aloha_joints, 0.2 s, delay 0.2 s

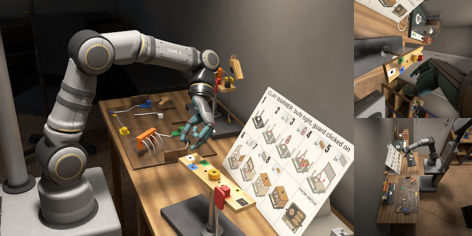R joints -14 15 -4 96 -35 101 66, 369 -42 244, -68 -11 -72, 32 -94 -15, 17, tips 13 19 105, 13 60 105, 6 36 62. Torso joints 575. Base. Camera 43 -902 761, 29 85 -44, 95 -32 0
[-0.248, 0.256, -0.075, 1.671, -0.617, 1.769, 1.153, 0.21, 0.013, 0.019, 0.105, 0.013, 0.060, 0.105, 0.006, 0.036, 0.062, 0.575, 0.000, 0.000, 0.000]

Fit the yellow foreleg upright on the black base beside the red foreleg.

[-0.355, 0.159, 0.026, 1.794, -0.519, 1.633, 1.269, 0.20, 0.013, 0.019, 0.105, 0.013, 0.060, 0.105, 0.006, 0.037, 0.061, 0.575, 0.000, 0.000, 0.000]
